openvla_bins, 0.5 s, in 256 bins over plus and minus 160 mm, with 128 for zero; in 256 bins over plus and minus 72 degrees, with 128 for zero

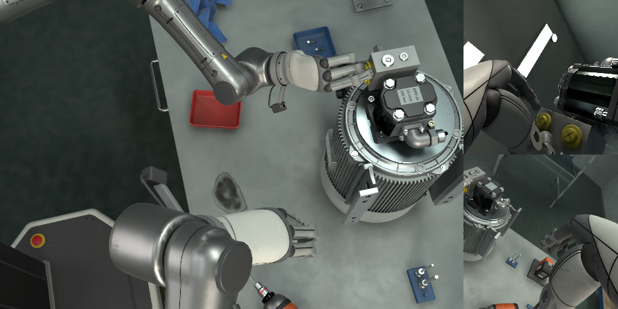R 34 119 822, 4 33 94, 98 -22 4, 104, tips 9 -10 133, 25 112 135, 7 113 135, -11 113 131. L 249 -157 1120, 98 -20 2, -9 -33 94, 20, tips 16 -26 123, 17 -76 123, 7 -47 80, -11 -43 71. Camera 1492, -4 -33 -94

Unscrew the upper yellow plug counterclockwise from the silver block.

128 128 128 128 128 128 255 128 128 128 128 128 128 128 128 128 128 128 128 132 127 128 129 128 128 46 128 127 127 128 128 128 128 128 128 128 128 128
